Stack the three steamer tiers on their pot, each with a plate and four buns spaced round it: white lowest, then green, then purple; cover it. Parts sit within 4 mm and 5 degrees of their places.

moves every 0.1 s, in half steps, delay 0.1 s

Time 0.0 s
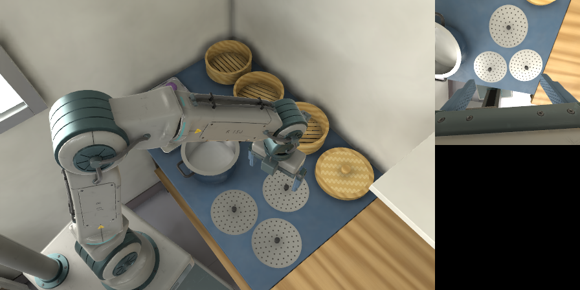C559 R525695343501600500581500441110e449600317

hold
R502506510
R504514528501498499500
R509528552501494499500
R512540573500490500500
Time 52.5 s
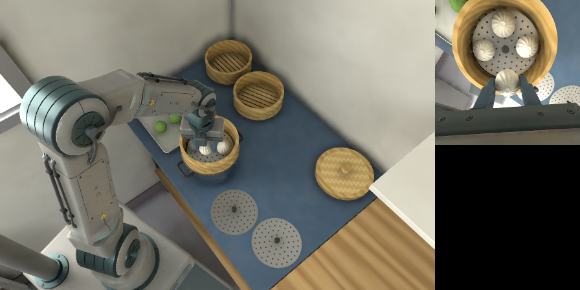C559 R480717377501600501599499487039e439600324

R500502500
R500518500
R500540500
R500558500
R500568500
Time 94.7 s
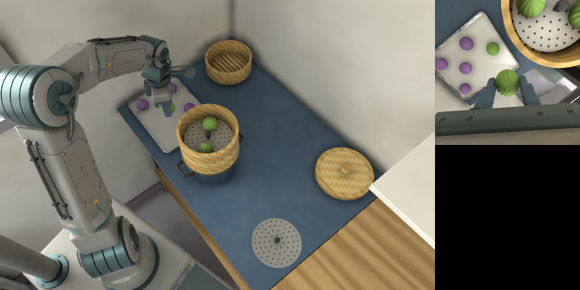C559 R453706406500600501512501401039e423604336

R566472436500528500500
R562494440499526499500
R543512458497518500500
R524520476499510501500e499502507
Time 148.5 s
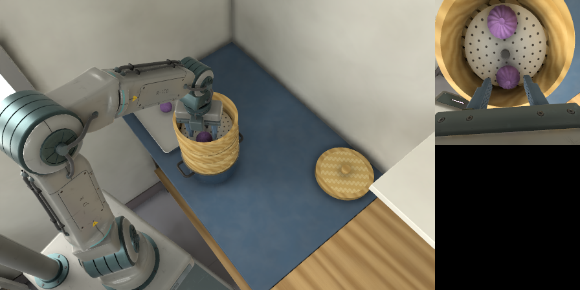C559 R480696377501600501599500487054e432598315

R488400540500506500500
R482418562499514501500
R474440582499520501500
R471472598500522500500
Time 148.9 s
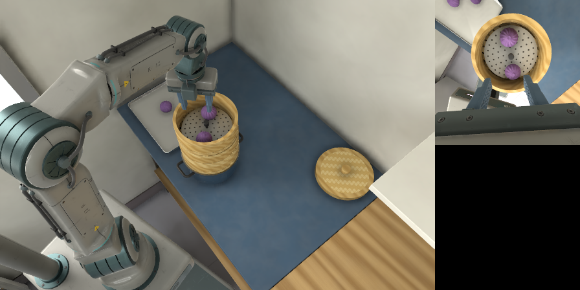C559 R477675385501600501598500481054e432598312

R469502605500522500500e464524602
R471528603500522500500e462532607
R471548598500522500500
R474564588501522501500
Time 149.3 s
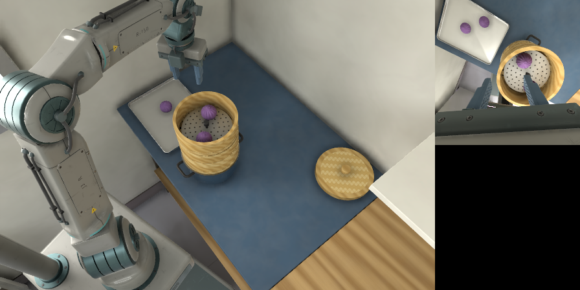C559 R471673407501600500594499465054e425603333

R478574577501522501500
R479584570503522500500
R482590562501522499500
R486594554501522499500
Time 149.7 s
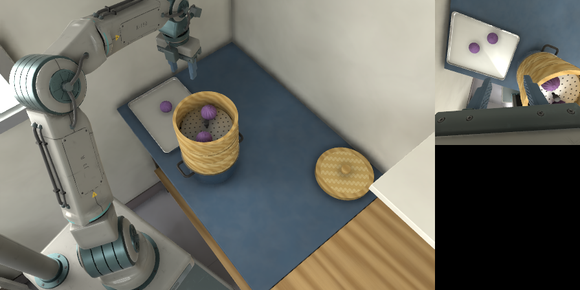C559 R465689425500600500587500450054e421612351

R487598550500522500500e483554566
R488602546501522501500e486556563
R489604542503522500500e488556557
R492604533501522499500
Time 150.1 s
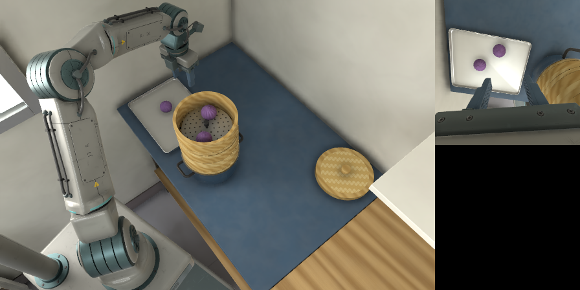C559 R462710436500600500577500437054e418623366

R493604526500522500500
R495602517501522501500
R498596511501522501500
R499572507501514499500
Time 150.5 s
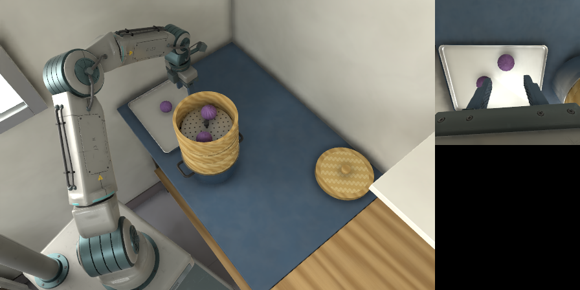C559 R460733442500600500566500425054e417635376

R500548503
R499522499
hold
hold
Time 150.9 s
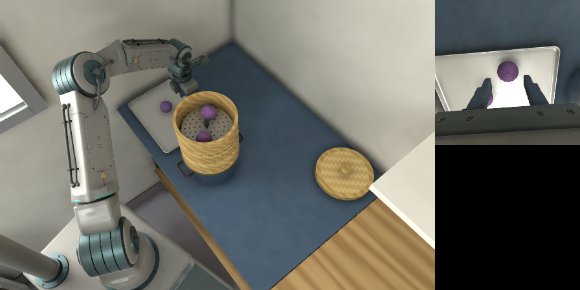C559 R460744443501600501561500421054e417641380

hold
hold
hold
R501498499
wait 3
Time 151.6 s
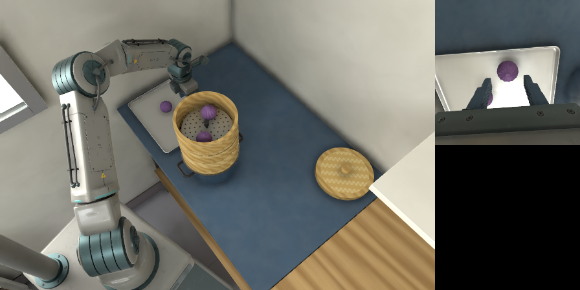C559 R460744443501600501561500421054e417641380

R501514501
R501528501e498520511
R501542501e499526516
R500548500e504526517
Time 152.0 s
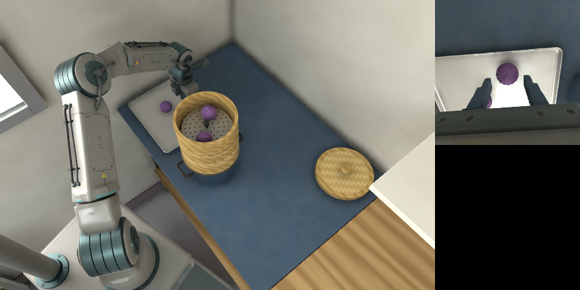C559 R461748443501600500561500421054e417643381

R501542499e503522514
R501530499500502500493
R500516500
R500506500
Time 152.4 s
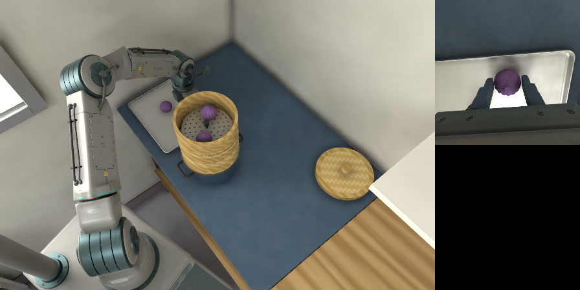C559 R461756443501600500560500420047e418648384

hold
R501500499500500500496
hold
R500500500500500500493
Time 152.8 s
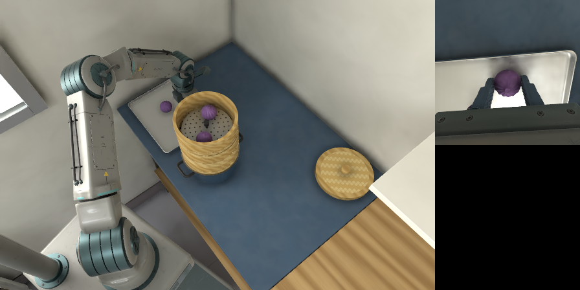C559 R461757443501600500560500420044e418648384

R500500500
hold
hold
hold
R501482499
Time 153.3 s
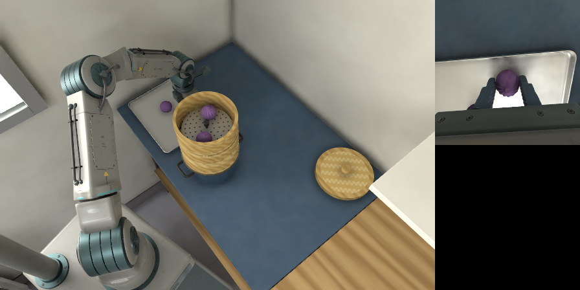C559 R461757443501600500560500420039e418648384

R501460496500504500500
R502432489501514501500
R502412480500522500500
R503398473500524500500
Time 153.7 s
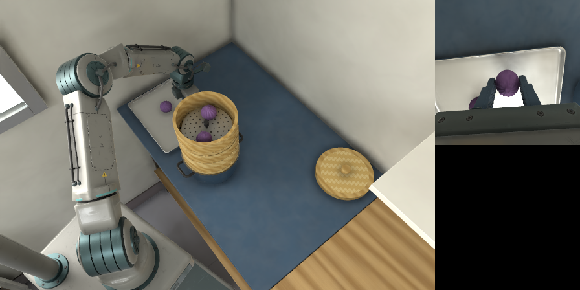C559 R461749442500600501557500418039e417643382

R506396467500524500500e482442454
R507394463500524500500e482444451
R507394460499524501500e488446448
R507394460499526501500
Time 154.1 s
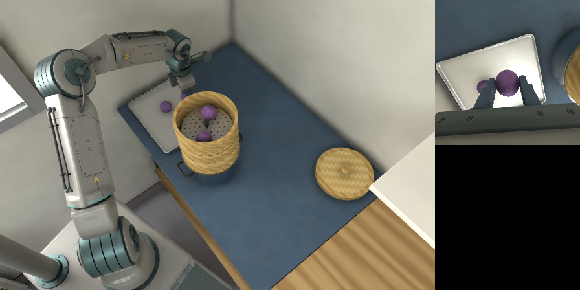C559 R462727435501600501541501409039e414630371

R509396460500526500500
R507398457500524500500
R506400452500524500500
R510408441497524500500e496456439
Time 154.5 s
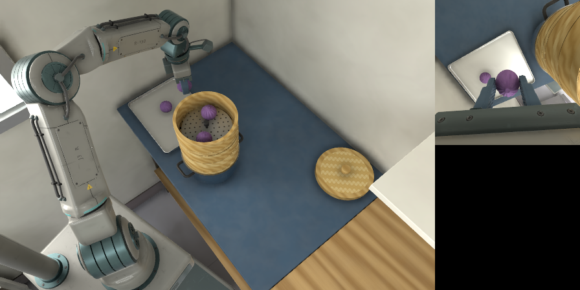C559 R463704426500600501523501403039e413619359

R514418429497524500500e497456435
R516438414500524500500e502454423
R518460403500524500500e510456412
R519484399500526500500e516460411
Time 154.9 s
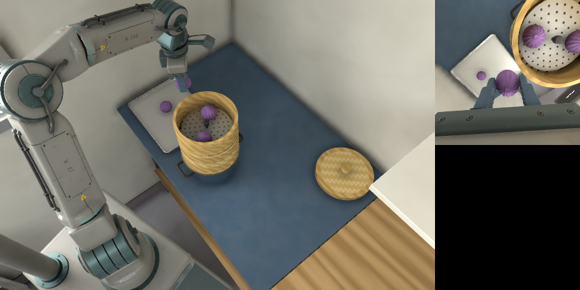C559 R466686411500600501504501400039e412608343

R517500407500524500500
R512514433499516499500
R507522460497508500500
R502516486
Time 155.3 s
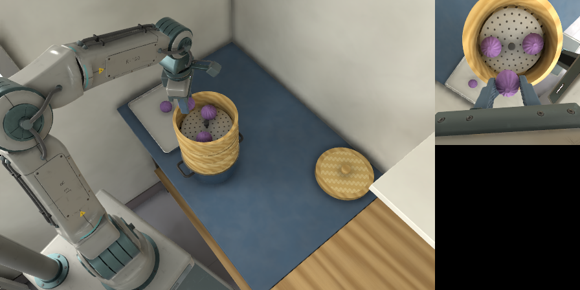C559 R470686392500600501488501401039e416601326

hold
hold
R500500500
R500504500
